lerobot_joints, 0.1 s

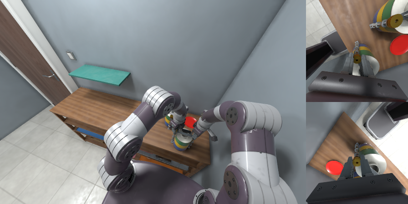R joints -5 17 33 99 1 31 -49, 421 -153 202, 0 1 -100, -80 59 0, 24. L joints -29 26 28 89 1 37 -97, 421 -12 205, 0 -1 -100, 81 -59 1, 23. Torso joints 790. Base. Camera 19 25 868, 66 22 -71, 31 -95 0
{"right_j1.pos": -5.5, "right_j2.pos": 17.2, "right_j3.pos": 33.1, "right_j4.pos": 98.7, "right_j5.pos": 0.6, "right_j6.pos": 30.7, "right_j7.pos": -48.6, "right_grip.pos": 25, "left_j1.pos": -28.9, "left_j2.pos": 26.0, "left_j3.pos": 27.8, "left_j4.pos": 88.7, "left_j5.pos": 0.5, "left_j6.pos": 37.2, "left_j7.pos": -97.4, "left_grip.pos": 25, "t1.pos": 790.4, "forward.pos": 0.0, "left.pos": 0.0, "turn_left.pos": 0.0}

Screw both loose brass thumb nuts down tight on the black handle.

{"right_j1.pos": -5.5, "right_j2.pos": 17.2, "right_j3.pos": 33.1, "right_j4.pos": 98.6, "right_j5.pos": 0.4, "right_j6.pos": 30.5, "right_j7.pos": -48.4, "right_grip.pos": 0, "left_j1.pos": -28.9, "left_j2.pos": 26.0, "left_j3.pos": 27.7, "left_j4.pos": 88.7, "left_j5.pos": 0.5, "left_j6.pos": 37.3, "left_j7.pos": -97.4, "left_grip.pos": 41, "t1.pos": 790.4, "forward.pos": -0.1, "left.pos": 0.1, "turn_left.pos": 0.0}
